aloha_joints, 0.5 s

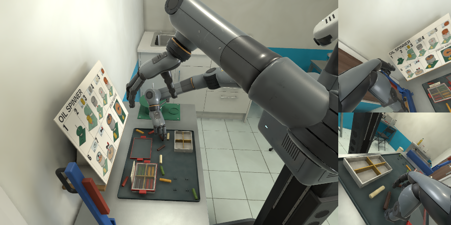R joints 24 66 -45 46 -59 84 51, 453 -463 42, -1 3 -100, -11 99 3, 41, tips 17 7 123, 27 85 125, 6 44 75, -13 40 66. L joints 119 42 -76 79 -92 88 -116, 534 -76 538, 0 0 -100, -100 0 0, 96, tips 17 13 122, 29 -106 123, 6 -107 125, -18 -107 121. Torso joints 757. Camera 592 439 859, -16 -79 -59, -98 18 3
[2.082, 0.727, -1.324, 1.385, -1.605, 1.529, -2.022, 1.00, 0.017, 0.013, 0.122, 0.029, -0.106, 0.123, 0.006, -0.107, 0.125, -0.018, -0.107, 0.121, 0.427, 1.145, -0.792, 0.803, -1.028, 1.460, 0.884, 0.42, 0.017, 0.007, 0.123, 0.027, 0.085, 0.125, 0.006, 0.044, 0.075, -0.013, 0.040, 0.066, 0.757]

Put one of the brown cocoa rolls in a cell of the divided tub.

[2.081, 0.726, -1.324, 1.384, -1.605, 1.529, -2.023, 1.00, 0.017, 0.013, 0.122, 0.029, -0.106, 0.123, 0.006, -0.107, 0.125, -0.018, -0.107, 0.121, 0.430, 1.127, -0.799, 0.782, -1.031, 1.453, 0.872, 0.42, 0.017, 0.007, 0.123, 0.027, 0.085, 0.125, 0.006, 0.044, 0.075, -0.013, 0.040, 0.066, 0.757]
